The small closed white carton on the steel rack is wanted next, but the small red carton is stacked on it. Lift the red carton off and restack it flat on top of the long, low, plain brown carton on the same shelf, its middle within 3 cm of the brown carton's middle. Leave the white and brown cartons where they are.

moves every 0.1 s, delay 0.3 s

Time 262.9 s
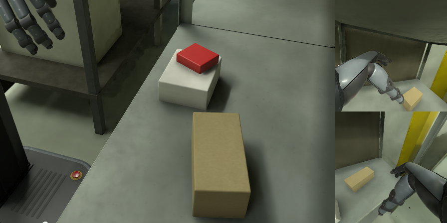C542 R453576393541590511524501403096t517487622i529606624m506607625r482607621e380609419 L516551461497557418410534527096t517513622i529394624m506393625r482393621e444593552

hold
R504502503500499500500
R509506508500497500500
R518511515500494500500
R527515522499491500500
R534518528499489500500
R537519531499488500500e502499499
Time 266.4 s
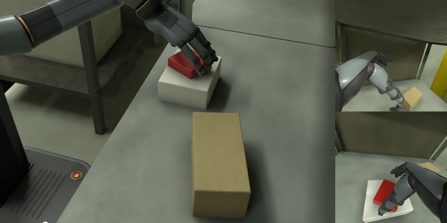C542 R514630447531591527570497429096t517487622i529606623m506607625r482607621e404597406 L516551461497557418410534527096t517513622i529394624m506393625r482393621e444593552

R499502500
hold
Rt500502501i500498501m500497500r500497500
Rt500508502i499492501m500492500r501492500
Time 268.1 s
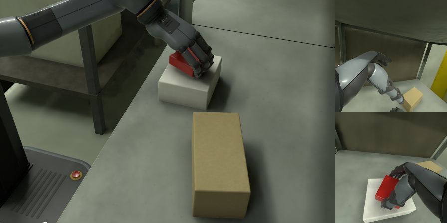C542 R514628447531591527570497429074t516501624i528592625m506592625r483592621e404596406 L516551461497557418410534527096t517513622i529394624m506393625r482393621e444593552

R500493495
hold
hold
hold
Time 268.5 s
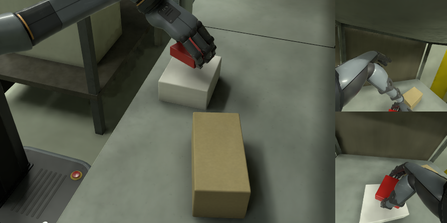C542 R514622444531591527570497429074t517501624i528592625m506592625r483592621e405595404 L516551461497557418410534527096t517513622i529394624m506393625r482393621e444593552

R501497493500502500500
R502493484500505500500
R504490472500508500500
R506489462500511500500
R507489454500513500500
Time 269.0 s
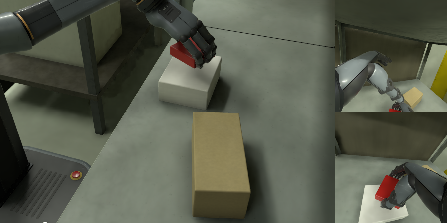C542 R515621441531591526568497427074t517501624i528592625m506592625r483592621e405595403 L516551461497557418410534527096t517513622i529394624m506393625r482393621e444593552

R507490451500514500500e503493489
R507492449500515500500e504492489
R507494449499514500500e505492491
R507497448499514500500e505492492
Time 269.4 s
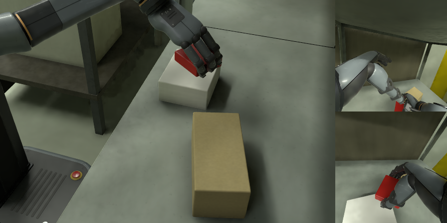C542 R518617424535591520555497416074t517501624i528592625m506592625r483592621e406592399 L516551461497557418410534527096t517513622i529394624m506393625r482393621e444593552

R508499449500515500500e507491494
R507503450500515500500
R507507452499514500500
R506512458499512500500
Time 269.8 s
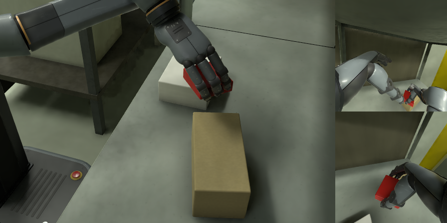C542 R521615401538592512535497406074t517501624i528592625m506592625r483592621e408589396 L516551461497557418410534527096t517513622i529394624m506393625r482393621e444593552

R505516465500510499500
R503520477500507499500
R502521488
R501518496
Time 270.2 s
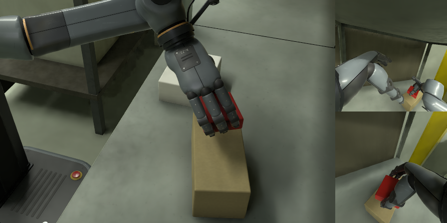C542 R524619381540592504516497401074t517501624i528592625m506592625r483592621e412586396 L516551461497557418410534527096t517513622i529394624m506393625r482393621e444593552

R500513499
R500506501
hold
hold
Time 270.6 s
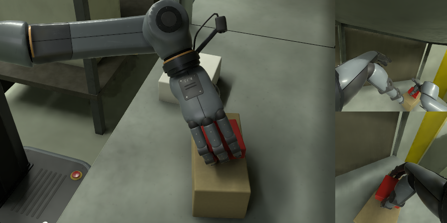C542 R525627376540592502512497401074t517501624i528592625m506592625r483592621e412586397 L516551461497557418410534527096t517513622i529394624m506393625r482393621e444593552

R499500500
Rt501512501i500493501m500497500
Rt500504500i500498500m500499500r500499500
Rt500499500i500501500m500501500r500501500
Rt500499500i500501500r500502500
Rt500499500i500502500m500502500r500503500
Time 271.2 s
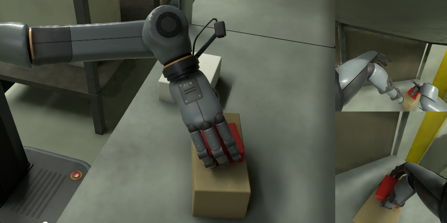C542 R525628376540591502512497401076t517500624i528593625m506593625r483592621e412586397 L516551461497557418410534527096t517513622i529394624m506393625r482393621e444593552

Rt500499500i500502500m500503500r500503500
Rt500495500i501505500m500506500r499506500
Rt500490499i501509500m500511500r499508500
Ri501508499r499507500
Ri501505499r499506500
hold
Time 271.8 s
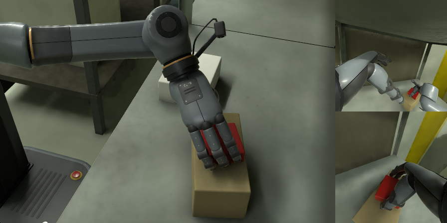C542 R525628376540591502512497401087t517495623i528598625m506598625r483598621e412586397 L516551461497557418410534527096t517513622i529394624m506393625r482393621e444593552

hold
R500499500
R500493500
R499484501
R495473505e498497492
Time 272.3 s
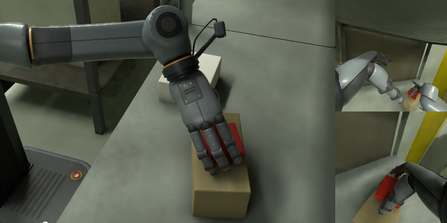C542 R525628376540591502512497401096t517488622i529605624m506606625r482606621e412586397 L516551461497557418410534527096t517513622i529394624m506393625r482393621e444593552

R491466510
R484463516
R478465523
R475472526
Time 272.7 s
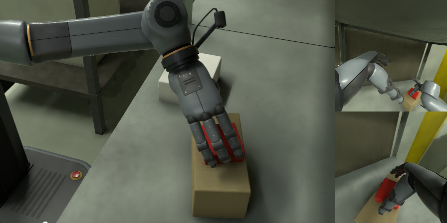C542 R524620377541591502512497401096t517488622i529605624m506606625r482606621e411585394 L516551461497557418410534527096t517513622i529394624m506393625r482393621e444592552

R476480526
R481488521
R487495515e495503500
R493498508
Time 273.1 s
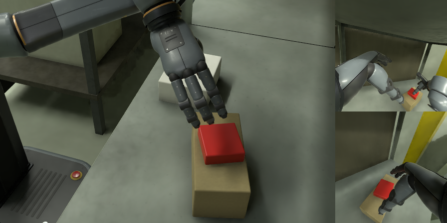C542 R515606387541591502512497401096t517488622i529605624m506606625r482606621e406589394 L516551461497557418410534527096t517513622i529394624m506393625r482393621e444593552

hold
hold
hold
hold
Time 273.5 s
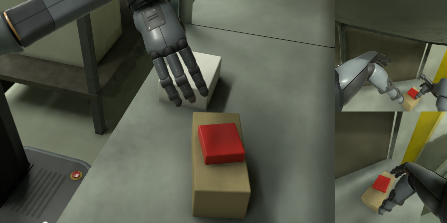C542 R510603392541591502512497401096t517488622i529605624m506606625r482606621e405590394 L516551461497557418410534527096t517513622i529394624m506393625r482393621e444592552

hold
hold
hold
hold
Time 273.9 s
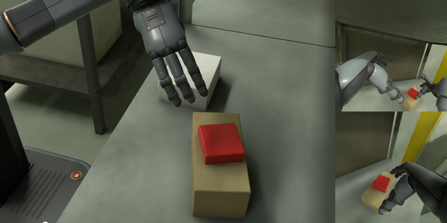C542 R510603392540591502512497401096t517488622i529605624m506606625r482606621e405590394 L516551461497557418410534527096t517513622i529394624m506393625r482393621e444592552

hold
hold
hold
hold
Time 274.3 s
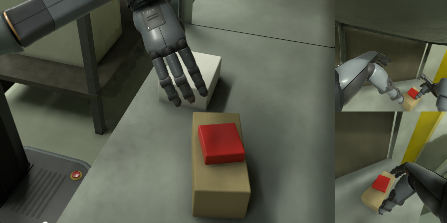C542 R510603392540591502512497401096t517488622i529605624m506606625r482606621e405590394 L516551461497557418410534527096t517513622i529394624m506393625r482393621e444592552

done
